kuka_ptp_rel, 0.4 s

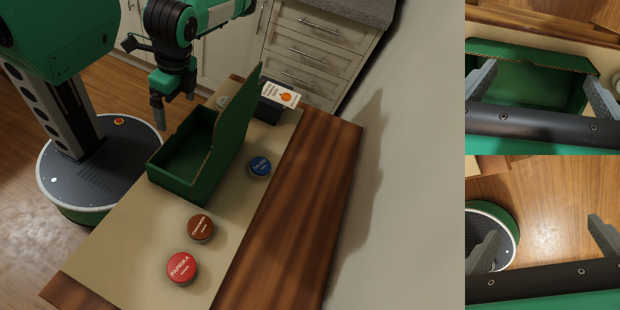R joints 20 114 -22 112 111 -81 12, 401 -566 141, 0 0 -100, 0 -100 0, 110. L joints 93 7 -79 96 -86 101 -90, 494 -84 138, 0 0 -100, 0 100 0, 110. Torso joints 452. Base. Camera 759 -458 578, -17 58 -80, 89 43 13

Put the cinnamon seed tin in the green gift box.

R: PTP_REL {A1 11.90, A2 0.32, A3 -19.52, A4 5.34, A5 -6.71, A6 23.20, A7 -4.53}
R: GRIP(105.0)
L: PTP_REL {A1 -0.09, A2 -0.04, A3 -0.08, A4 -0.10, A5 -0.08, A6 -0.06, A7 -0.08}
SET_torso({t1 0.8})
